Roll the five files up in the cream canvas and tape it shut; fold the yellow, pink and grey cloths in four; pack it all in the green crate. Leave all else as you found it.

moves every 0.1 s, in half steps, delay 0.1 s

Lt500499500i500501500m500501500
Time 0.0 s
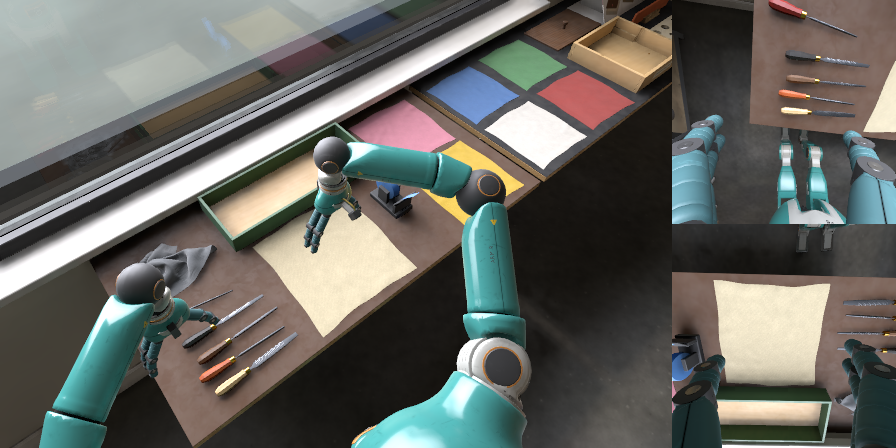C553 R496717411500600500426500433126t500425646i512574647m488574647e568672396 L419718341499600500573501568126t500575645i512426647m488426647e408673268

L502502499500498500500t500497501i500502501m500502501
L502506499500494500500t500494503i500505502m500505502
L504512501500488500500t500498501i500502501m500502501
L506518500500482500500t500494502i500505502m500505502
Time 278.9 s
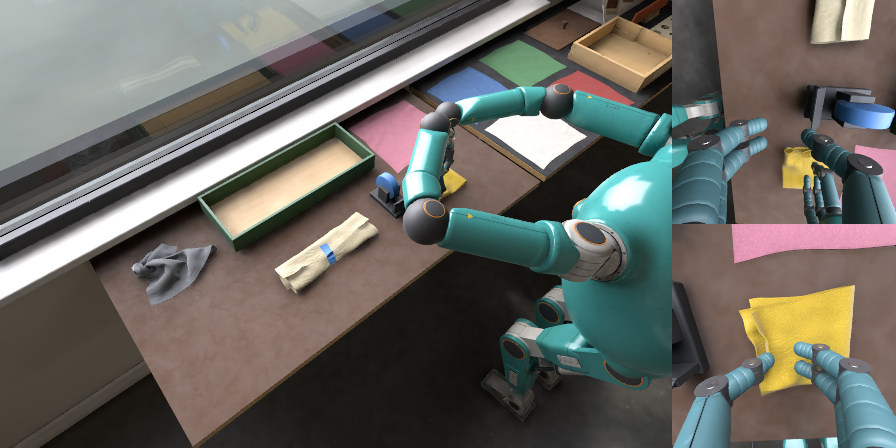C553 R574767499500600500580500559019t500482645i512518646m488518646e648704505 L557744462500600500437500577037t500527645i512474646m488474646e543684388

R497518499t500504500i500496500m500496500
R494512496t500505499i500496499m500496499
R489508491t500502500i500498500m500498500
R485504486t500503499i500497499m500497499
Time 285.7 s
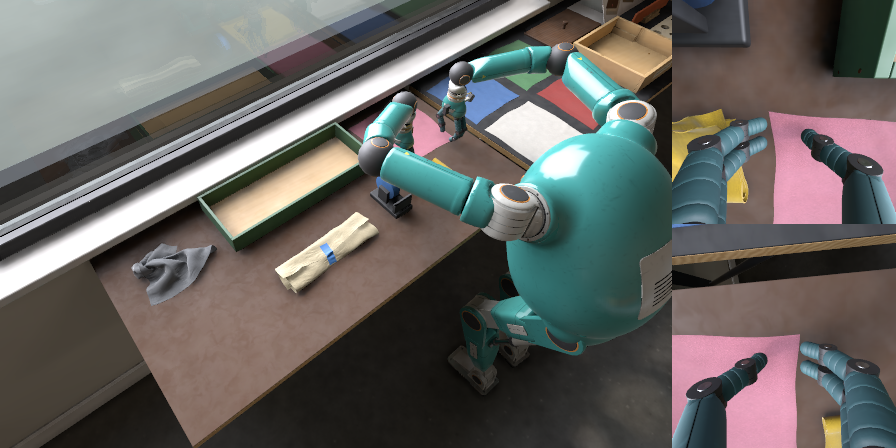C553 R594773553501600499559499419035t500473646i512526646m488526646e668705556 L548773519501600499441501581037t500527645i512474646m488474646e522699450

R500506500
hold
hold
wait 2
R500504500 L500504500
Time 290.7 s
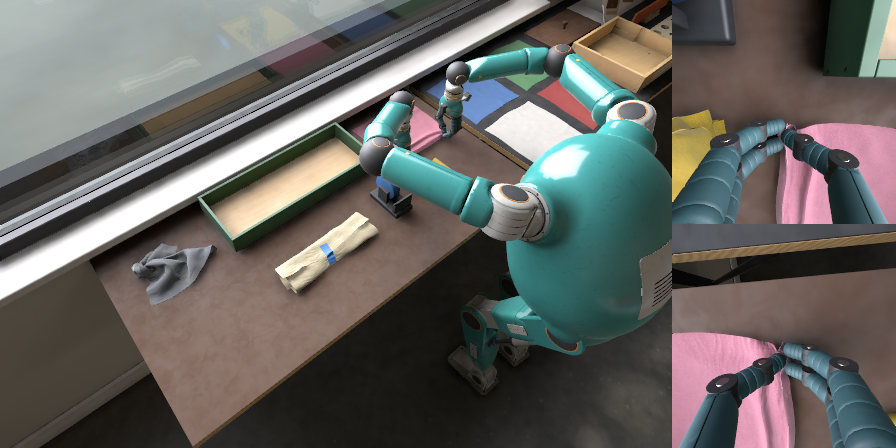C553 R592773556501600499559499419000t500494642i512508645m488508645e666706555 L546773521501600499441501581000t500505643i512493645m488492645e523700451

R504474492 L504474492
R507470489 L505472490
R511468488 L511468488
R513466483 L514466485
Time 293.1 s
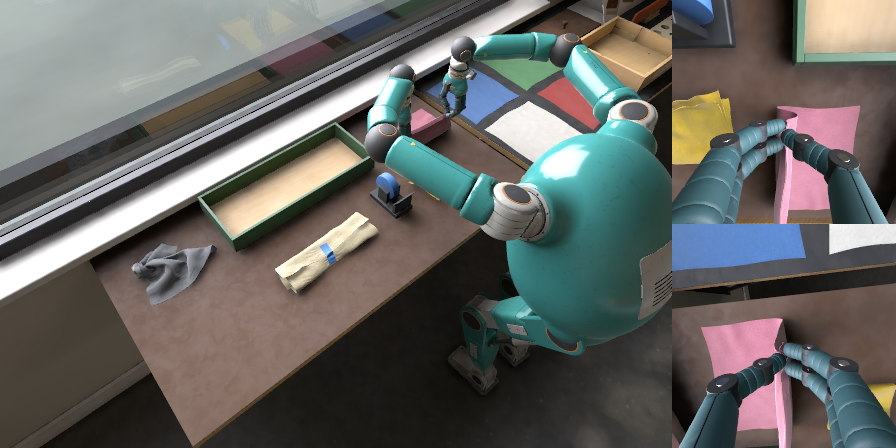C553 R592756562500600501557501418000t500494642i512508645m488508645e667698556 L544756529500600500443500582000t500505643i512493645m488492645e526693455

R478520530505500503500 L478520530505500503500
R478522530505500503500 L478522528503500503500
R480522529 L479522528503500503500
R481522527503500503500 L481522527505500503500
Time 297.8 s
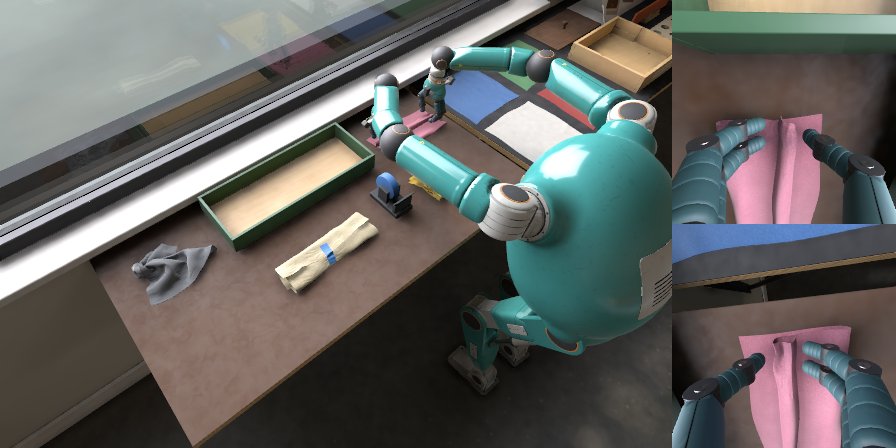C553 R580773580496600507557508418041t500470645i512529647m488528647e652707550 L533773546496600506443492582041t500530646i512472647m488472647e537705468

R490500514 L490500514t500503500i500497500
R492502513i500502500 L492500513501500502500
R494500508503500501500 L494500508
hold
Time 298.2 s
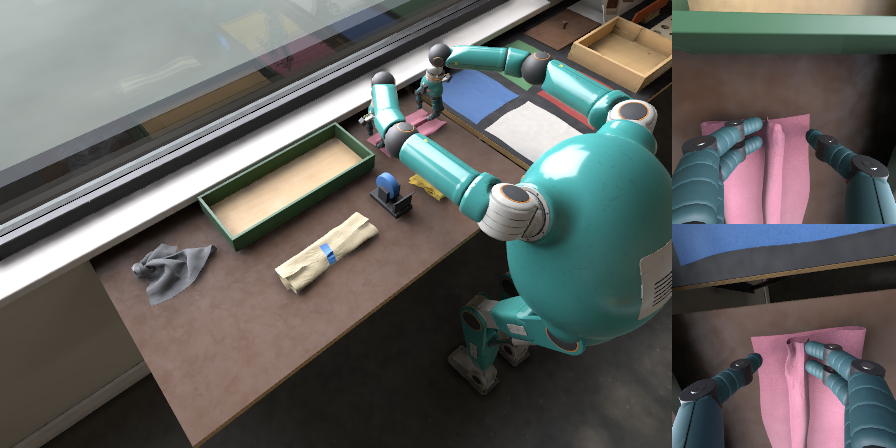C553 R578772583496600507557508418047t500467645i512531647m488532647e648708548 L531772549495600507443492582047t500533646i512468647m488468647e541706471

R500500500500500500500
hold
hold
R497498505 L497498503
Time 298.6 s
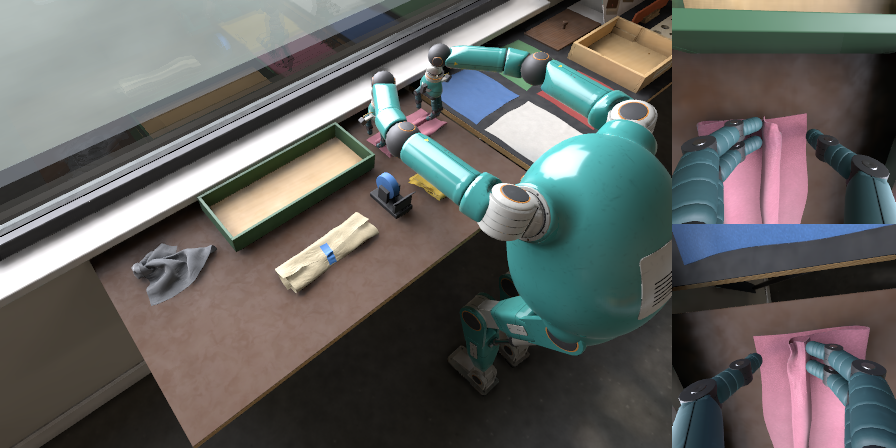C553 R578772583495600507557509418047t500467645i512532647m488532647e648708548 L531772549495600507443491582048t500533646i512468647m488468647e541706471

R496496508 L494496508
R494496508 L495496510
R494496506 L496496508
R494492506 L494492508
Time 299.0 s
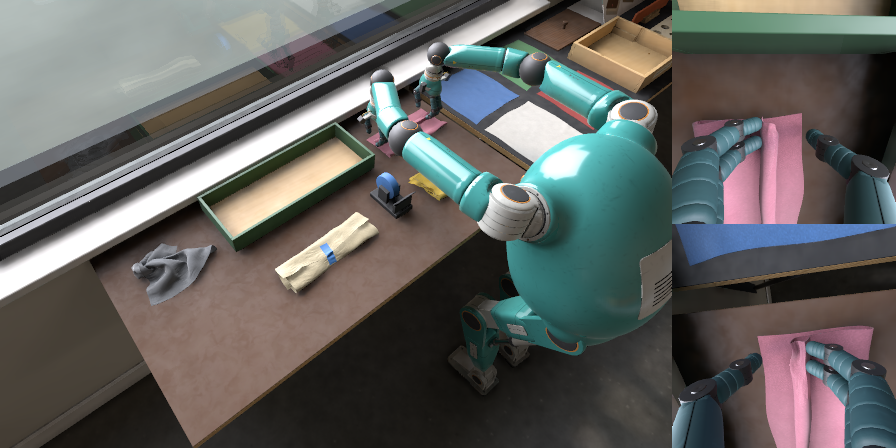C553 R577772585495600507557509418047t500467645i512532647m488532647e646707547 L530772551495600507444492582048t500533646i512468647m488468647e543706473

R494490508 L494492508
R496492508 L496492508
R496494506 L496492508
R494494508 L496492508
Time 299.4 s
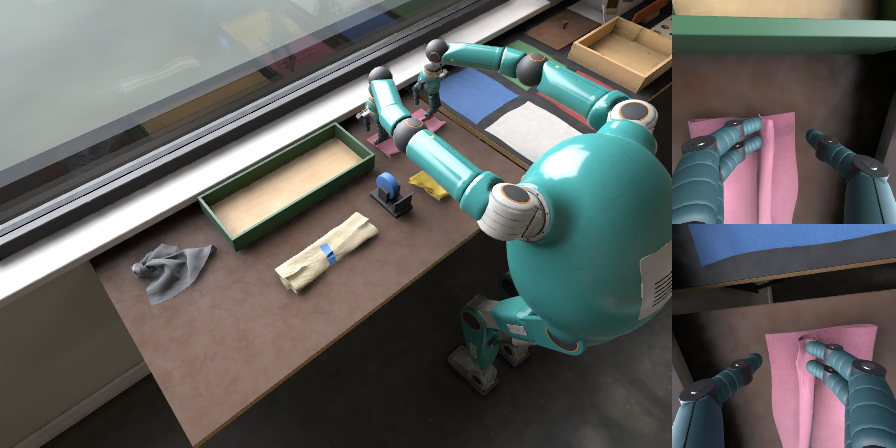C553 R576770586495600507557508418047t500467645i512532647m488532647e644707546 L529770552495600507443492582048t500533646i512468647m488468647e546706475

R494494508 L494494506
R497496503
L499498503
hold
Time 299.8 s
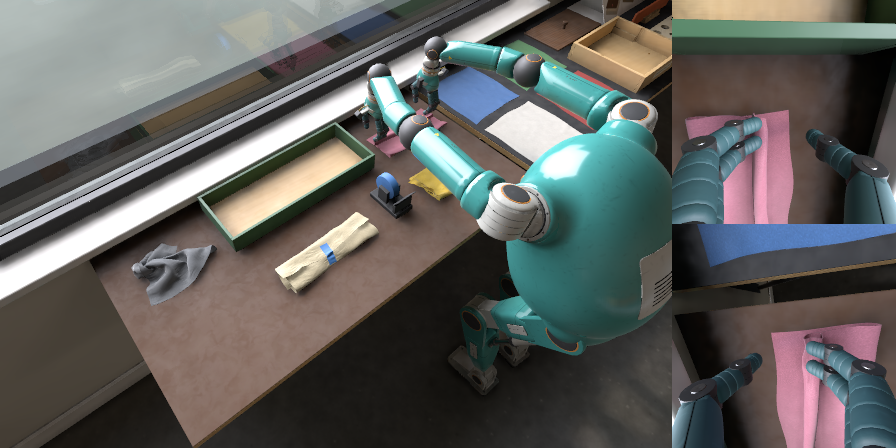C553 R575769587495600507557508418047t500467645i512532647m488532647e641706544 L528769553495600507443492582048t500533646i512468647m488468647e550705477

hold
R505496496t500501500i500499500m500499500 L505498496t500499500i500501500m500501500
R510494491t500504499i500497499m500497499 L509494489499500498500
R513498483495500497500t500502500i500497500m500497500 L513498481495500497500t500496499i500503499m500503499
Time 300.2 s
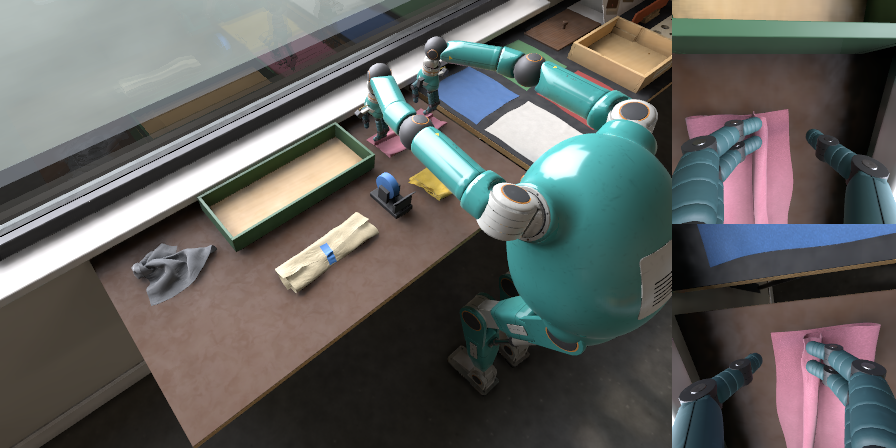C553 R575769587495600507557509418047t500467645i512532647m488532647e642706545 L528769553495600507443492582048t500533646i512468647m488468647e549705477

R515504476492500494500t500503500 L516504478492500494500t500497500i500503500m500504500
R514508477491500492500i500498500m500498500 L517508480491500492500i500502500m500502500
R513512483492500494500t500503500i500498500m500498500 L512510484492500494500t500495499i500504499m500505499
R509516489t500501500i500498500m500498500 L507516489t500499500i500501500m500501500
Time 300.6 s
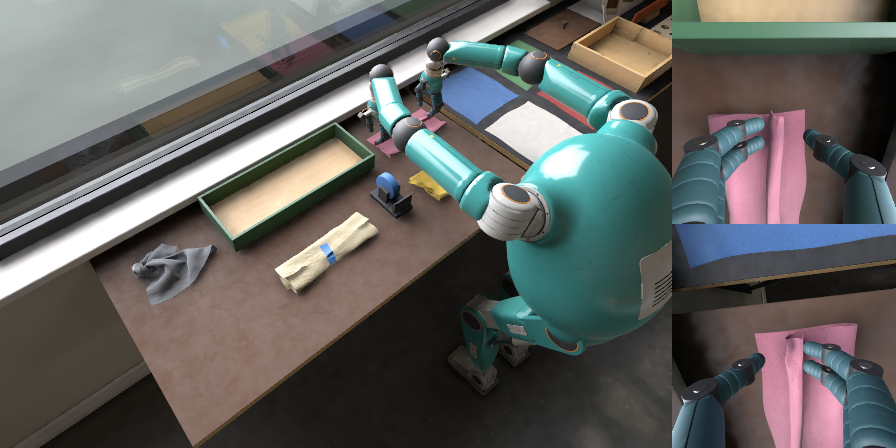C553 R578769583499600503557503418041t500471645i512529647m488529646e645706547 L531769549499600502443497582042t500530645i512471646m488471647e545705474

R504518494497500499500t500503500i500498500m500498500 L504520494t500496499i500503499m500504499
R501518497t500501500m500498500 L501518497t500500501i500500501m500500501
R499514498t500503500i500498500m500498500 L500514500t500496500i500503500m500503500
R500508500t500499500i500499500m500499500 Lt500499500i500500501m500501500
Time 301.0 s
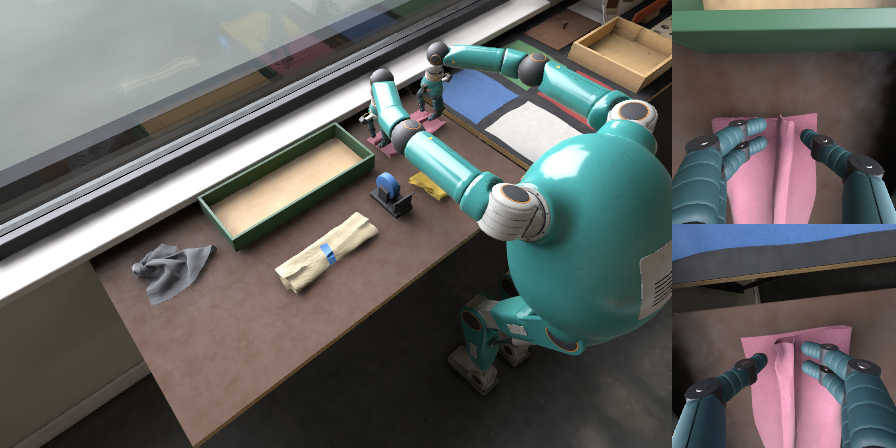C553 R579773581500600500557500418036t500473645i512527646m488527646e646708547 L533773547500600500443500582036t500526645i512473646m488474646e545707474

Lt500501500i500501500m500500501
Lm500499500
Rt500502500i500498500m500497500 Lt500499500i500503500m500502500
Rt500503500m500498500 Lt500497500i500502500m500503499
Ri500498500m500498500 Lt500498500i500502500m500502500
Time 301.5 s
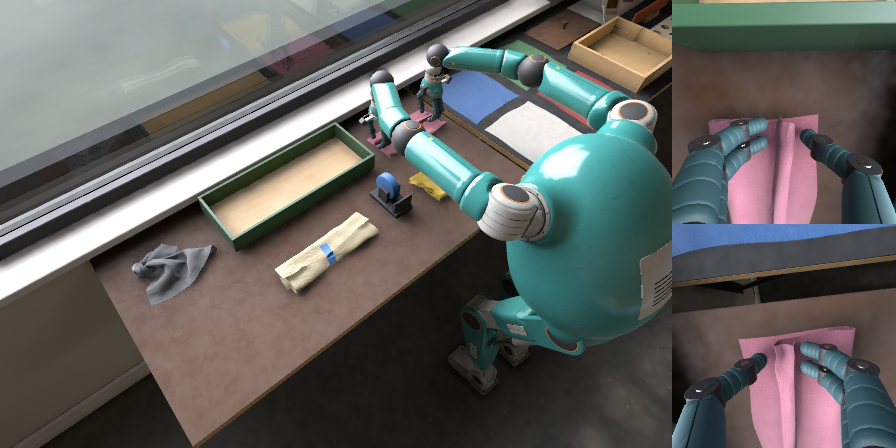C553 R579774581500600500557500418035t500473645i512526646m488526646e646709547 L533774547500600500443500582035t500526645i512474646m488475647e545707474

Rt500503500i500497500m500498500 Lt500497500i500502500m500503500
Rm500497500 Li500503500
Rm500499500 L499502498i500501500
Rt500506499i500496499m500496499 Lt500494499i500504499m500504499
Rt500501500i500499500m500499500 Lt500499500i500501500m500501500
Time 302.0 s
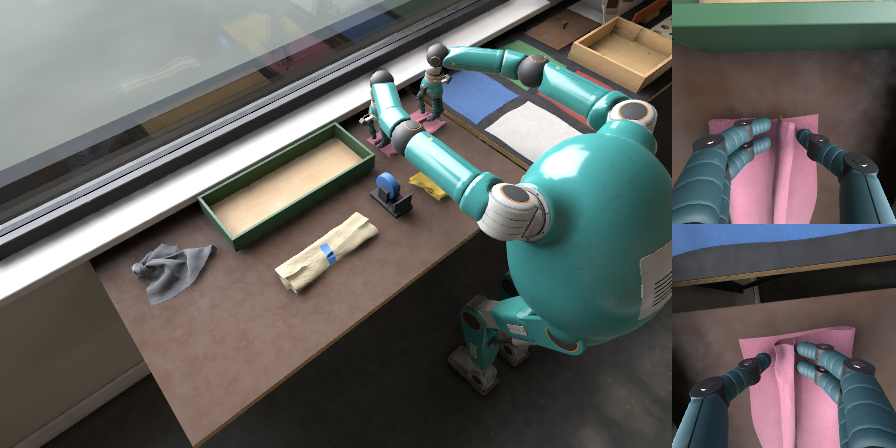C553 R579774581500600500557500418027t500477645i512522646m488522646e646709547 L533774547500600500443500582027t500522645i512478646m488478646e545707474

Rt500504499i500497499m500496499 Lt500496499i500504499m500503499
Rt500499501i500501501m500501501 Lt500501501i500499501m500499501
R500502500t500503500i500498500m500499500 Lt500497500i500502500m500502500
Rt500500501i500498501m500499501 Lt500493498i500505499m500506499
Rt500503500i500498500m500498500 Lt500490497i500508498m500508498
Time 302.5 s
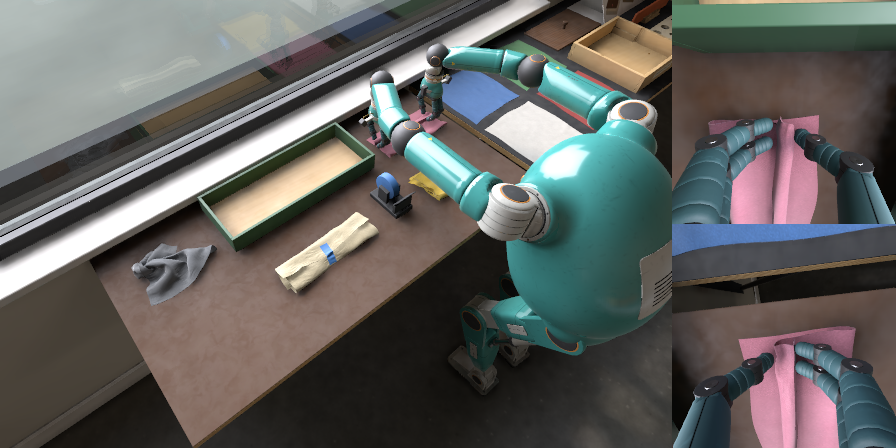C553 R579774581500600500557500418021t500481645i512520646m488520646e646709547 L533774547500600500443500582020t500518645i512480646m488481646e545707473

Ri500498500m500498500 Lt500492497i500507498m500507498
Lt500494499i500505499m500506499
Rt500505498i500495499m500495499
Rt500509497i500492498m500492498 Lt500499500m500502500
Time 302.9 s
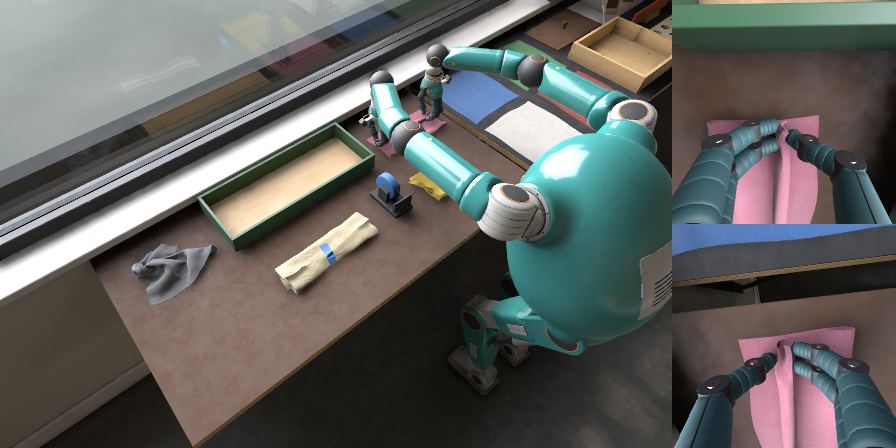C553 R579774581500600500557500418017t500483645i512518646m488518646e646709547 L533774547500600500443500582004t500509642i512487645m488489645e545707473

Rt500509497i500492498 Lt500498500i500503500m500502500
Rt500507498i500494498m500494498 Lt500497499i500504499
Rt500505499i500495499m500496499 Lt500496499i500505499m500503499
Rm500496499 Lt500495499i500505499m500504499
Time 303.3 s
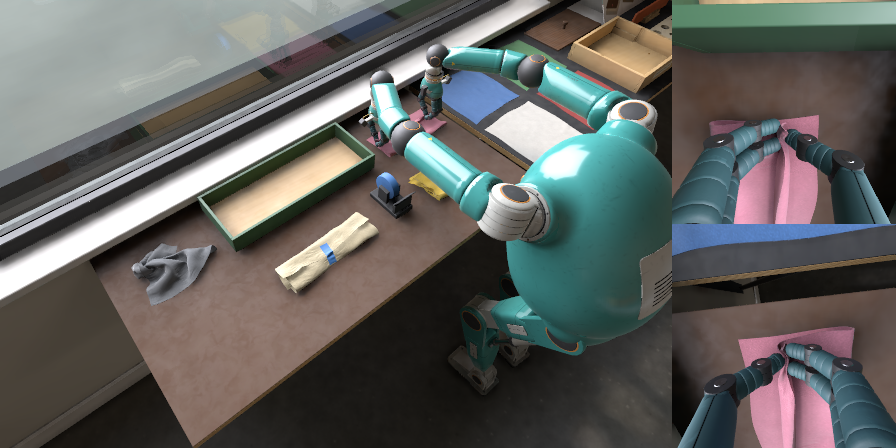C553 R579774581500600500557500418000t500493642i512509644m488510644e646709547 L533774547500600500443500582002t500509643i512488645m488490645e545707473

Rt500503499i500497499 Li500505499
Rt500504499i500496499m500496500 Lt500495498m500504499
Lt500495498i500506498m500504499
Rm500496499
Rt500505498i500495498 Lm500504499
Rm500496498 Lt500494498
hold
Ri500495499 Li500506498m500505499
R502498499 L500498500499500498500
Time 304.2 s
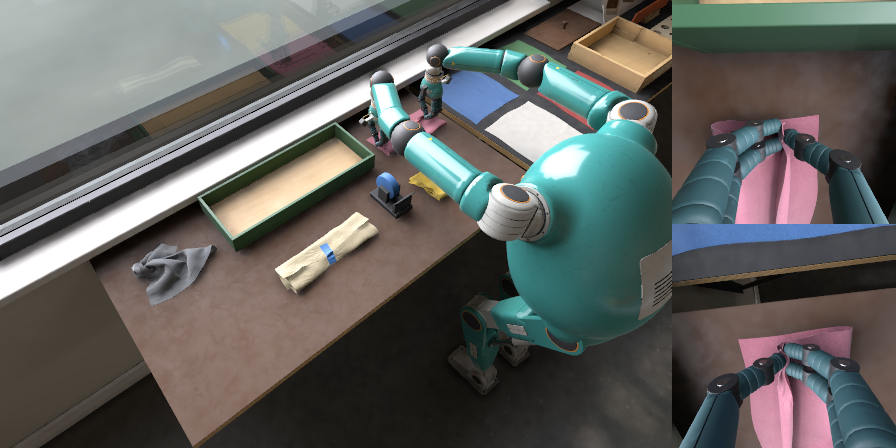C553 R579774581500600500557500418000t500494643i512508645m488508645e646709547 L533774547500600500443500582000t500507643i512489646m488492645e545707474

R502496499497500499500 L502496499t500494497i500507498m500505498
R502494499t500506498i500495498m500495499 L501494497497500499500t500493497m500505498
R501492497497500497500 L501494496495500497500
R501490497497500497500 L503492497495500497500
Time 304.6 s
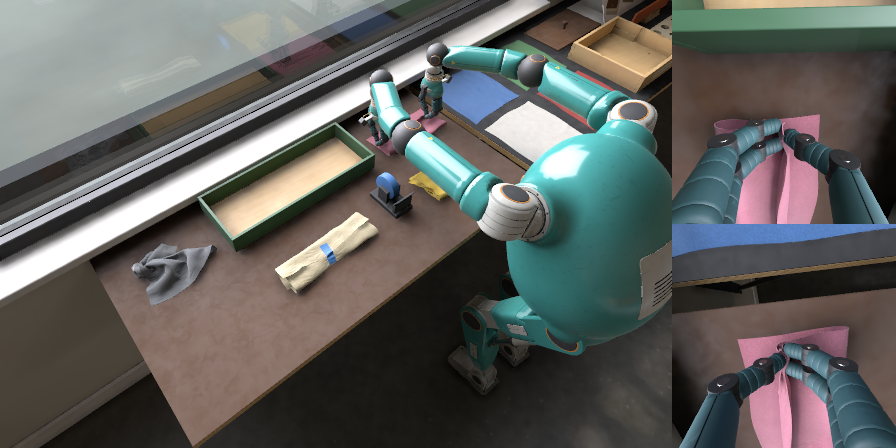C553 R580773580501600499557498418000t500494643i512508645m488508645e645708547 L533773547501600499443502582000t500507644i512490646m488492645e545707474

R501490497495500497500i500494498 L503490497497500497500
R501492497495500497500t500507497 L503490497497500497500i500507497
R501492497m500494498 L501492497
R501494497497500499500 L501494497497500499500
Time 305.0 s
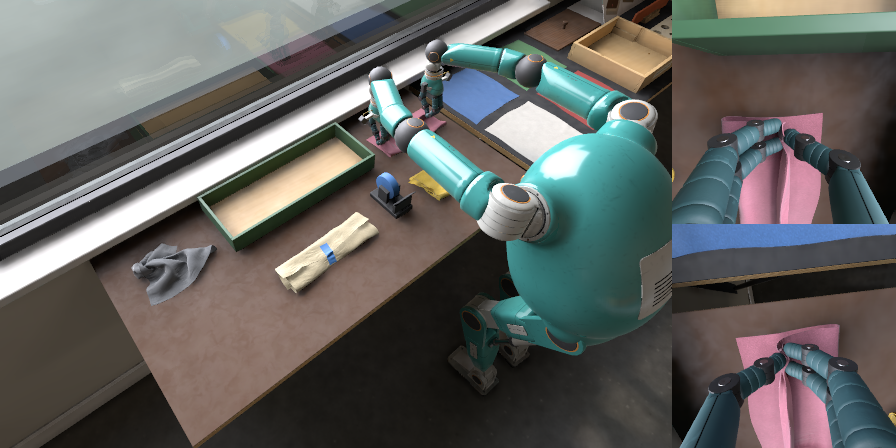C553 R580771580503600495557495418000t500494644i512508646m488508646e643707545 L534771546503600496443505582000t500507644i512490646m488492645e547706475

R502496499 L499494498496500499500
R500498500499500498500
hold
hold
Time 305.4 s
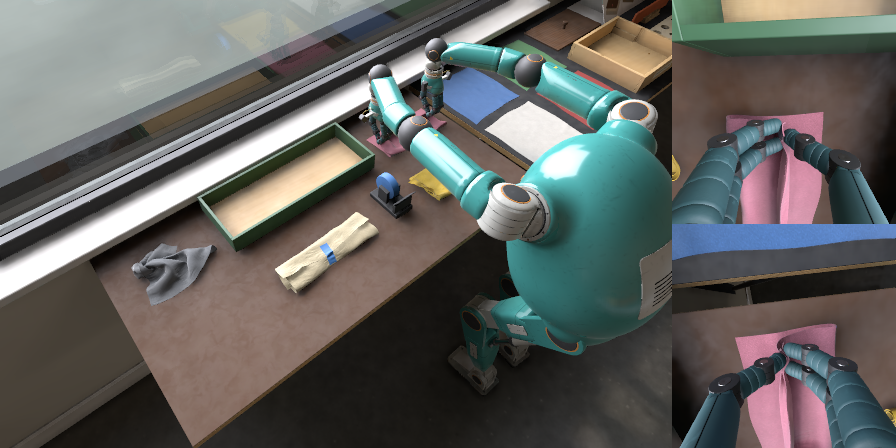C553 R580770580504600494557493418000t500494644i512508646m488508646e642707545 L534770546504600494443507582000t500507644i512490646m488492645e549706477

hold
R497504505 L497504503
R494508508501500502500 L494508508503500501500
R492508509503500501500 L493510511
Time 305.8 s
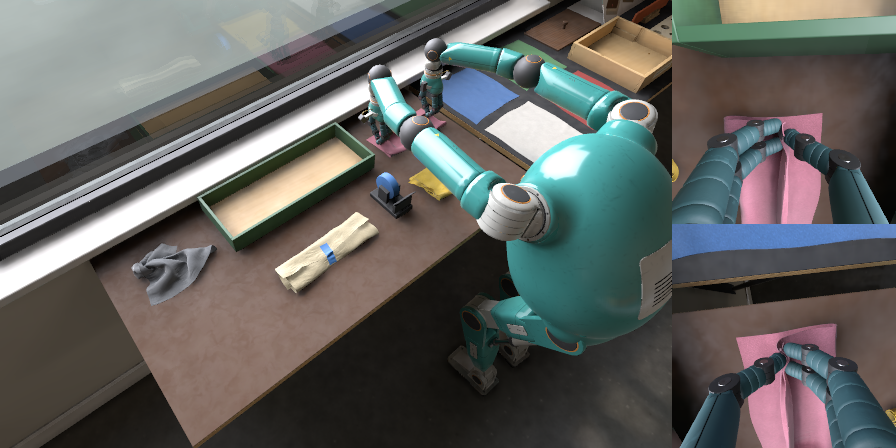C553 R580771580504600494557493418000t500494644i512508646m488508646e641707544 L533771546504600494443507582000t500507644i512490646m488492645e551706477

R494506508503500501500t500507497 L492508509e547508521
R496504508t500504498i500496498m500496498 Lt500496498i500505498m500503499e534504514
R496502508t500497501i500501500m500502500 Lt500502501i500501500m500498501
R496500506t500492502i500505501m500505501 L498498501t500506501i500498500m500495501
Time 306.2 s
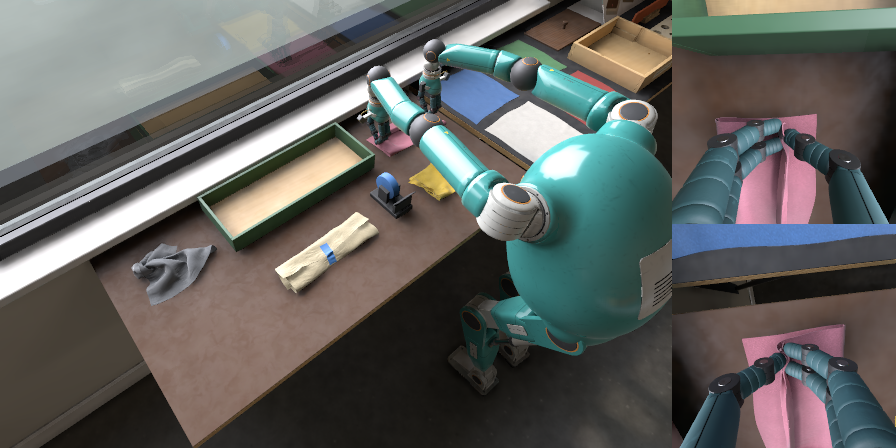C553 R579772582503600495557495418000t500494644i512508646m488508646e639708542 L532772548503600495443506582000t500508644i512490646m488492645e558708481

R497500503t500491502i500506501m500506501 L498500501t500508502i500495501m500493501
R497498505503500501500t500491501i500507501m500507501 L497500503503500501500t500510501i500494500m500493500
R496500506t500495500i500504500m500504500 L496500508503500503500t500505500e491496492
R497500505503500503500t500495500i500506500m500505500 L496500508503500503500t500505500i500495500m500495500e493498492
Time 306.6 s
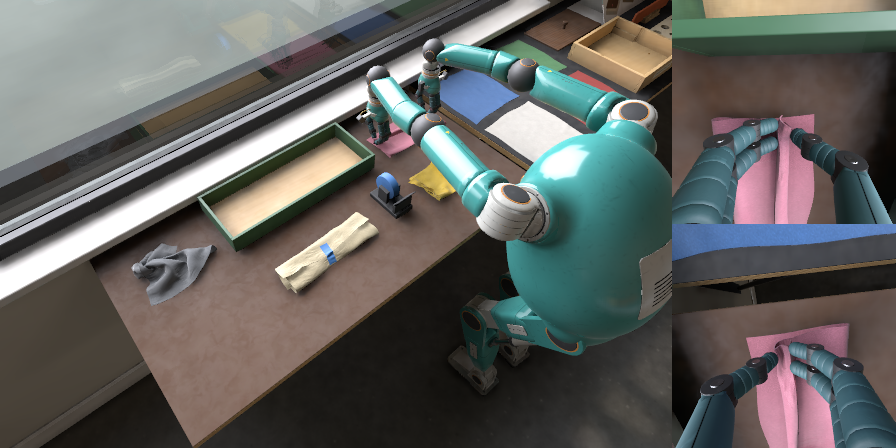C553 R578772583502600496557496418013t500484646i512514647m488515647e637708541 L532772548502600496443504582015t500517646i512485646m488485646e559708481

R495500504503500503500i500504500 L496500506505500503500t500503500i500496500m500495500e496500501
R497500505505500503500t500495500i500506500m500506500 L497500505t500505500i500495500m500495500e490498495
R495500504505500503500m500504500 L497500505503500503500i500496500m500496500
R497502505503500503500t500494500i500506500m500506500 L496502506503500503500t500505500i500494500m500495500
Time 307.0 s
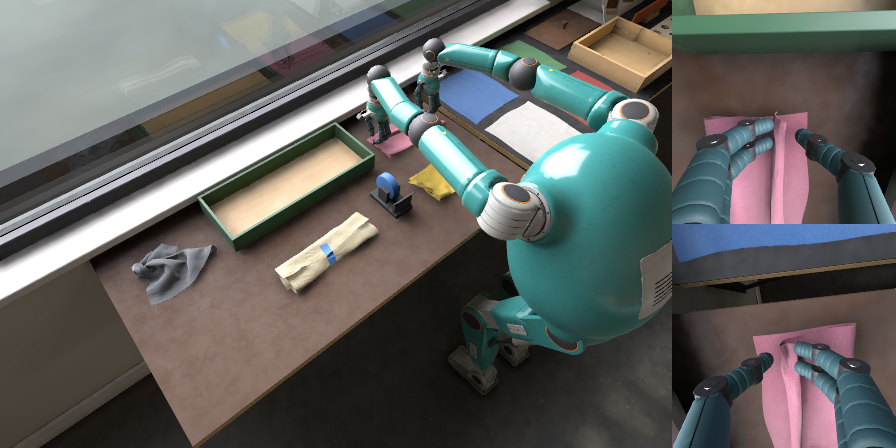C553 R577772584501600500557499418024t500479646i512520647m488520647e637707541 L531772549500600499443501582025t500522645i512480646m488480646e557707480

R496496506503500503500t500496500i500504500m500504500 L494498506505500503500t500504500
R496500506503500503500t500494500i500506500m500506500 L496500506505500503500t500506500i500494500m500494500
R496500506503500503500 L495500504t500504500
R497500505503500501500 L499500504503500501500
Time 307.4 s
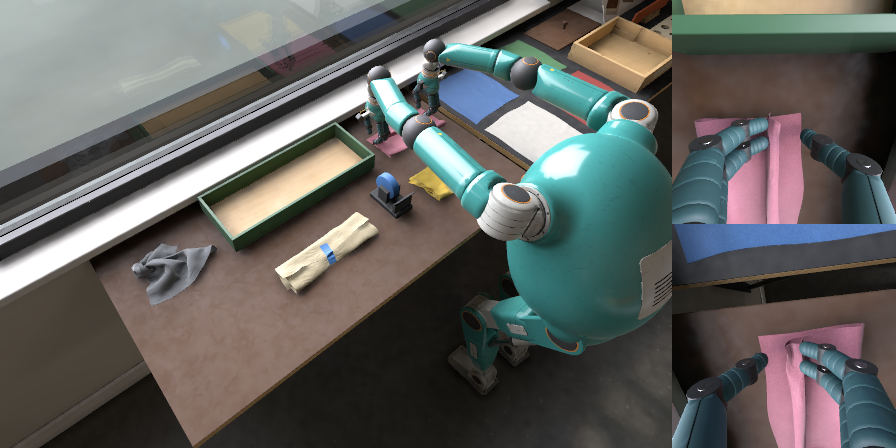C553 R576772585498600502557503418036t500473646i512526647m488526647e639708542 L530772551498600502443497582037t500528645i512474646m488474646e552707478

hold
hold
hold
R501502497 L499504498
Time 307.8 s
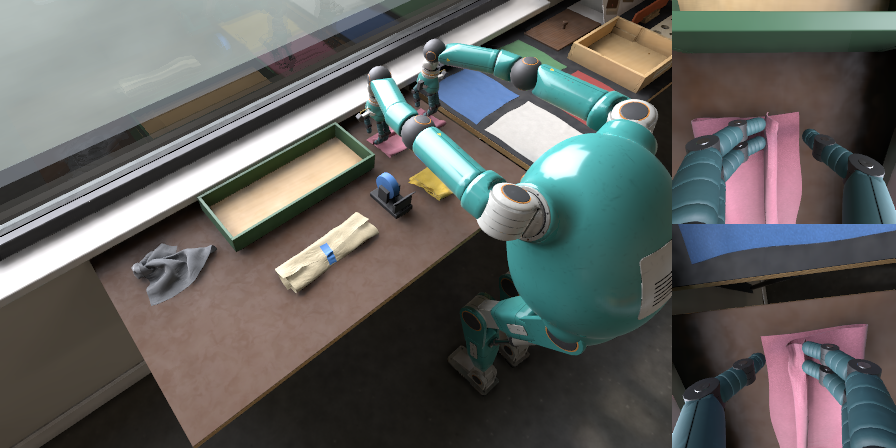C553 R576772586498600503557503418040t500471646i512528647m488528647e639708542 L530772551498600503443496582040t500529645i512472646m488472646e552706478

R501506497503500501500 L501508497503500501500
R500508500 L500508500
R499506503 L499506503
R497504505 L497504505
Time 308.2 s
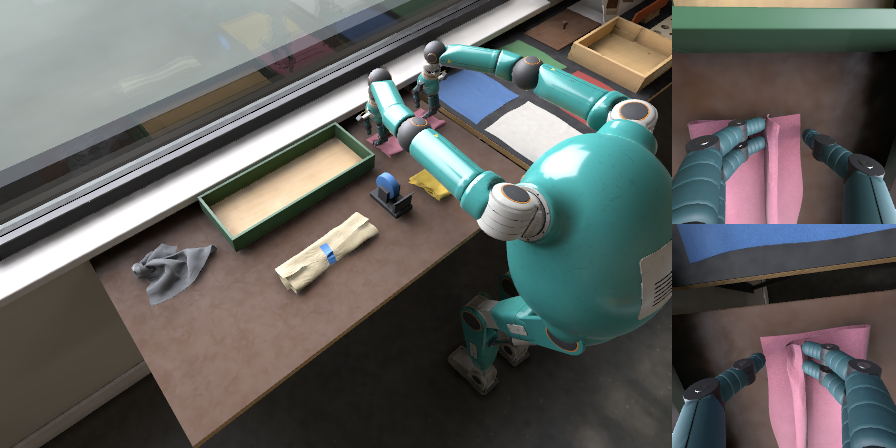C553 R576773586497600504557505418040t500471646i512528647m488528647e640708543 L530773551497600504443495582040t500529645i512472646m488472646e549707476

R496502506 L496502506
R496500506 L496500506
R496500506 L496500506
R494500508
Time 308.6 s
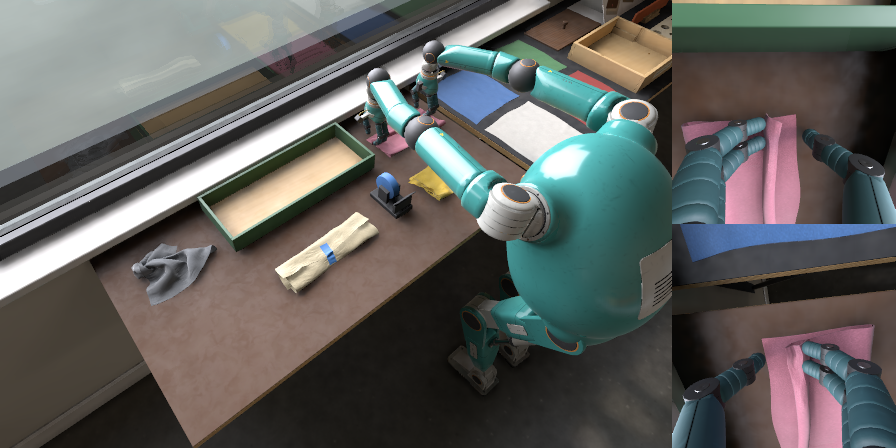C553 R575773587497600504557505418040t500471646i512528647m488528647e637708541 L529773552497600504443495582040t500529645i512472646m488472646e554708479

R494500508 L501500502
R497500505503500501500 Le497496499
hold
hold
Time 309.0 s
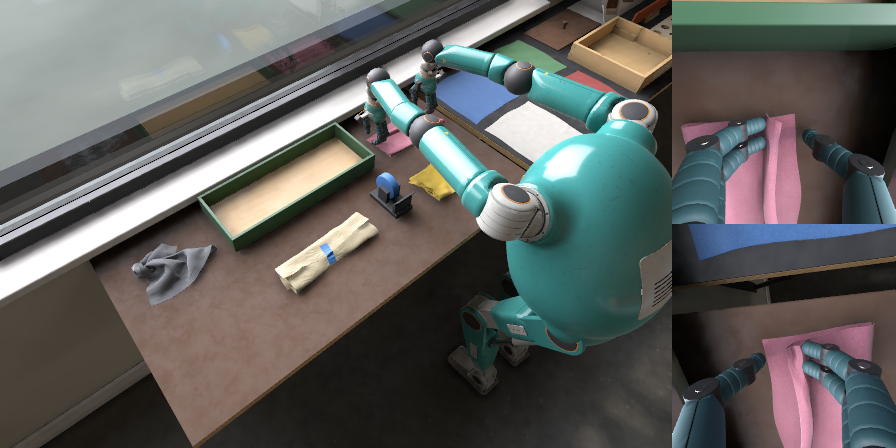C553 R574773588497600505557506418040t500471646i512528647m488528647e633708538 L528773553497600504443495582040t500529645i512472646m488472646e558708481

R497500499
hold
hold
hold
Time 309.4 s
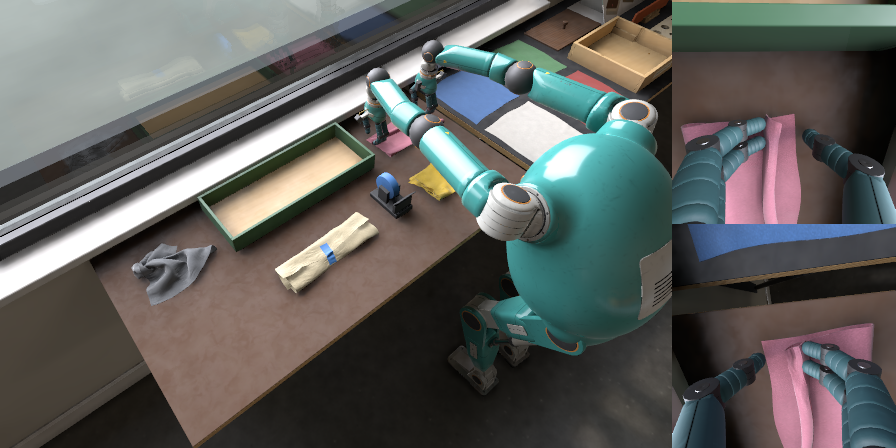C553 R574773588497600505557506418040t500471646i512528647m488528647e634709539 L529773553497600504443495582040t500529645i512472646m488472646e558708481

hold
R500494500497500499500t500501500i500499500e476496478 L499494498500498500500i500501500m500501500
R502488499497498497500m500499500e464494465 L501490497497496499500i500500501m500499500e512498505
R501488497t500504499i500497499m500497499e476492478 L501492497t500496499i500503500m500502500e517500507
R503494497497498499500t500501500i500499500m500499500 Lt500498500i500502500
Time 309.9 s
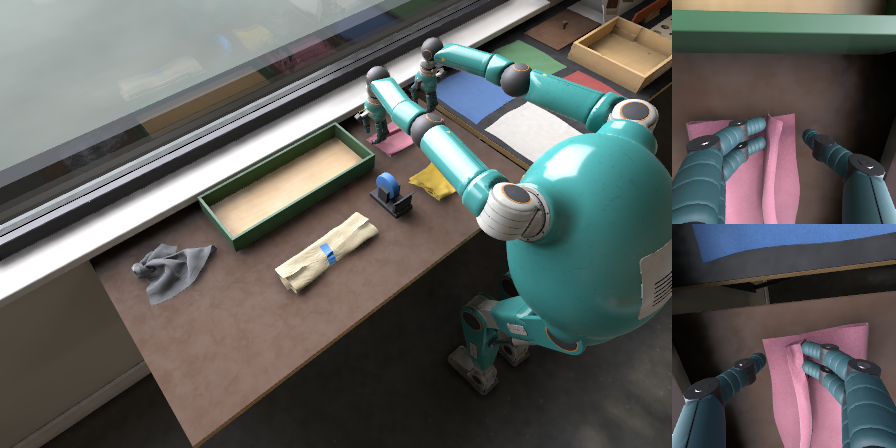C553 R574772588498600503558504418038t500472645i512527647m488528647e630708535 L529772552498600504442496581040t500529645i512472647m488472646e558708481

R502492499t500503499i500497499m500497499 Lt500497499i500503499m500503500
Rt500499500i500500501m500500501 Lt500500501i500501500m500501500
hold
Ri500501500m500501500 Li500499500
hold
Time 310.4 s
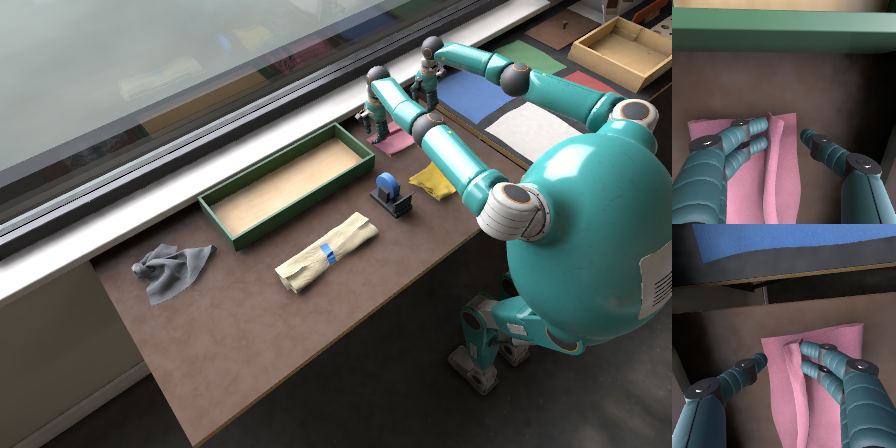C553 R575771588498600502558503419036t500473645i512526646m488526646e629707534 L529772552498600503442496581036t500527646i512474647m488474646e559708482

hold
B502500500
B505500500
L498500501 B507500500
B508500500
B508500500
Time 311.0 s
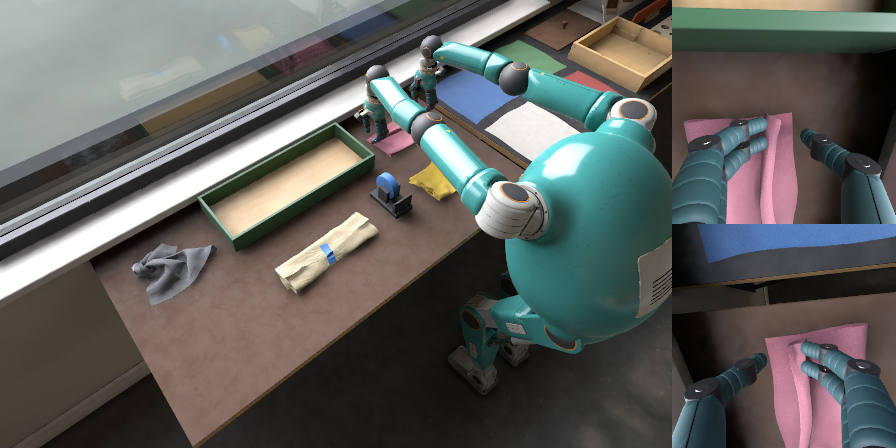C553 R574771589498600502558503419036t500473645i512526646m488526646e628707536 L528772554498600503442496581036t500527646i512474646m488474646e558708483

B509500500
B510500500
B510500500
B509500500
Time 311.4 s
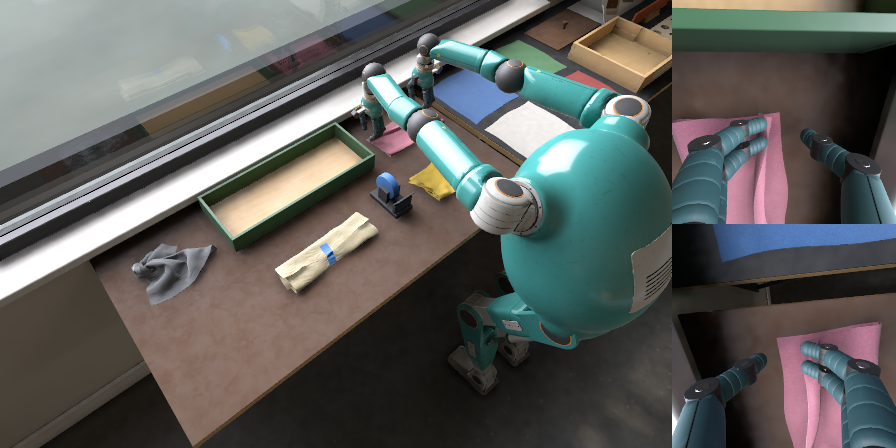C553 R571771592498600502558503419036t500473645i512526646m488526646e626707539 L526772557498600503442496581036t500527646i512474646m488474646e556708486

B509500500
B508500500
B506500500
B505500500
